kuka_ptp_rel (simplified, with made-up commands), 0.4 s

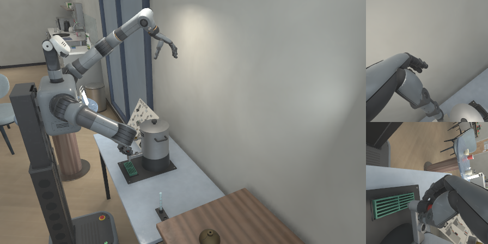R joints 60 50 -101 120 57 -29 -52, 379 13 158, 42 17 -89, -67 72 -18, 28, tips 17 24 124, 26 69 125, 6 68 124, -13 42 57. L joints 122 32 -67 40 -98 93 -146, 632 -24 779, 0 0 -100, -100 0 0, 96, tips 17 13 122, 29 -106 123, 6 -107 125, -18 -107 121. Torso joints 785. Base. Camera 174 -1391 1115, 34 82 -46, 93 -38 2

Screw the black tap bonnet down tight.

R: PTP_REL {A1 -19.85, A2 -2.36, A3 12.29, A4 0.79, A5 -30.69, A6 -12.81, A7 32.30}
R: GRIP(12.3)
R: SET_thumb({thumb_x -0.2, thumb_y -1.1, thumb_z 0.2})
R: SET_index({index_x 1.0, index_y 1.1, index_z 0.9})
L: PTP_REL {A1 -0.09, A2 0.10, A3 0.01, A4 0.02, A5 0.01, A6 -0.05, A7 -0.07}
